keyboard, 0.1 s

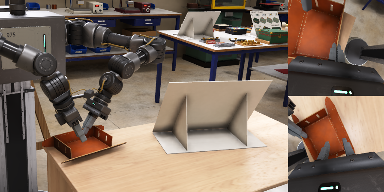R -188 585 1242, 39 91 16, 45 -4 -89, 42. L -194 627 1378, -44 82 -37, -65 0 76, 2. Base. Camera 1514, 2 32 95, 100 -6 0

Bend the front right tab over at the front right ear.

R> a26 f1 w6 e9 j5 L> x1
